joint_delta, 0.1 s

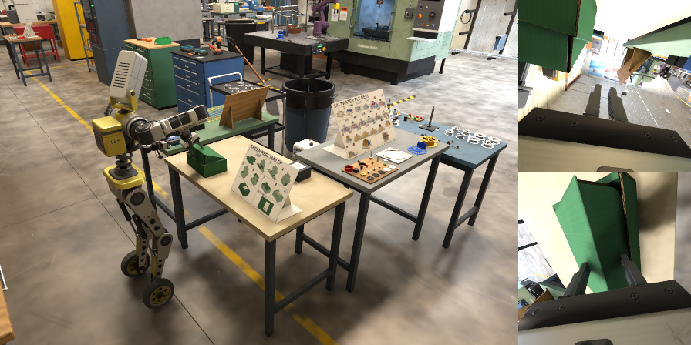R joints 103 13 -123 113 58 -67 25, 438 -37 134, 50 -4 -87, -86 6 -50, 56. L joints 52 48 -116 128 -55 -93 112, 393 153 159, 100 -7 -2, 7 100 -3, 14. Torso joints 462. Base. Camera -588 -1883 1120, 56 67 -48, 77 -64 0

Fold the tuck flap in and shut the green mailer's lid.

R488517524450636535378498 L499498501498500498499500 B500500500
